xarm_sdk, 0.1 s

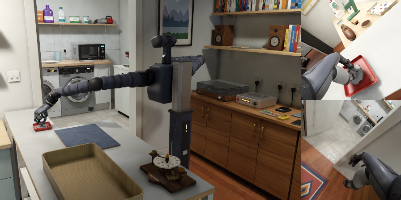R 437 -240 193, 0 0 -100, 100 0 0, 52, tips 15 13 125, 24 80 125, 7 80 126, -10 40 66, -22 39 60. L 394 816 39, 1 0 -100, -20 -98 -1, 5, tips 15 -34 124, 23 -51 125, 7 -57 125, -10 -42 56, -22 -42 51. Base. Camera -1427 1394 666, 74 -62 -25, -64 -77 1
right.set_servo_cartesian([436.7, -240.4, 192.6, 180.0, -0.1, 90.1])
right.set_gripper_position(462)
right.move_thumb(14.8, 12.8, 124.5)
right.move_index(23.9, 80.0, 125.3)
right.move_middle(6.5, 79.9, 125.6)
right.move_ring(-9.7, 40.0, 66.0)
right.move_little(-21.6, 39.1, 59.6)
left.set_servo_cartesian([394.0, 815.6, 39.4, -179.7, -0.3, -11.6])
left.set_gripper_position(44)
left.move_thumb(14.6, -34.3, 123.9)
left.move_index(23.3, -51.2, 125.0)
left.move_middle(6.6, -57.3, 125.1)
left.move_ring(-9.9, -42.5, 56.1)
left.move_little(-22.1, -42.2, 51.1)
base.move(0.0, 0.0, 0.0)

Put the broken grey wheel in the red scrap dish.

right.set_servo_cartesian([436.8, -240.0, 192.7, 180.0, -0.1, 90.1])
right.set_gripper_position(464)
right.move_thumb(14.9, 13.3, 124.3)
right.move_index(23.9, 79.9, 125.1)
right.move_middle(6.5, 79.5, 125.3)
right.move_ring(-9.7, 40.0, 66.1)
right.move_little(-21.5, 39.1, 59.7)
left.set_servo_cartesian([393.5, 816.0, 37.5, -179.8, -0.2, -11.6])
left.set_gripper_position(0)
left.move_thumb(14.6, -36.3, 123.9)
left.move_index(23.8, -50.8, 125.5)
left.move_middle(6.6, -55.8, 125.1)
left.move_ring(-10.0, -41.8, 56.2)
left.move_little(-21.8, -42.3, 51.1)
